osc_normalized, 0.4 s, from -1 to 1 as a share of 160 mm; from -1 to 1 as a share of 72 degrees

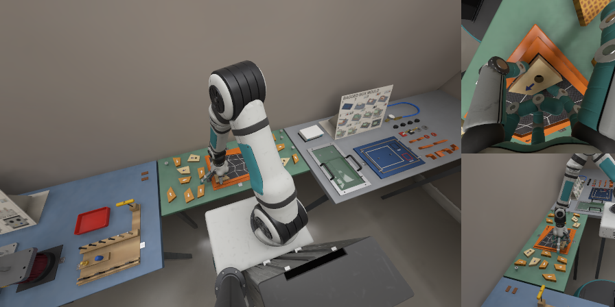R 407 102 34, -4 0 -100, 98 -18 -4, 40, tips 0 -37 147, 111 -36 130, 13 19 146, -13 19 146, 20 7 93. Base. Camera 9 167 867, 53 -17 -83, -30 -95 0

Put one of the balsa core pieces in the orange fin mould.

[0.009, -0.003, -0.031, 0.011, 0.043, 0.001, 0.68, 0.000, 0.000, 0.000, 0.000, 0.000, 0.000, 0.000, 0.000, 0.000, 0.000, 0.000, 0.000, 0.000, 0.000, 0.000, 0.000, 0.000, 0.000]
